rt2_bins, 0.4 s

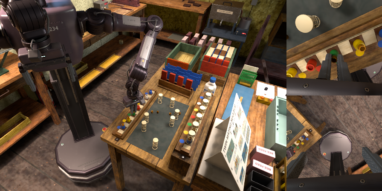R 444 -11 494, 0 0 -100, 0 -100 0, 110. L 304 323 67, 0 0 -100, 10 -99 0, 11. Base. Camera 986 46 864, -66 33 -68, 43 90 2

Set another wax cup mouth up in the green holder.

0 128 128 128 128 128 128 0 128 128 129 128 128 128 200 128 128 128
